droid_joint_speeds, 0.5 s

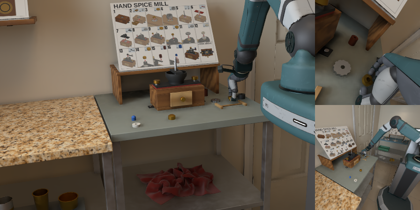R joints 101 55 90 -3 8, -43 -640 841, 8 -2 -100, -30 -95 0, 21, tips 17 22 107, 16 73 108, 6 43 74. Torso joints 672. Base. Camera 605 750 1273, -23 -93 -28, -97 25 -5

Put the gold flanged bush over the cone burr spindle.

[0.00, 0.00, 0.00, 0.00, 0.00, 0.88, 0.002, 0.010, 0.000, 0.004, -0.019, 0.000, 0.000, 0.000, 0.000, 0.000, 0.000, 0.000, 0.000]
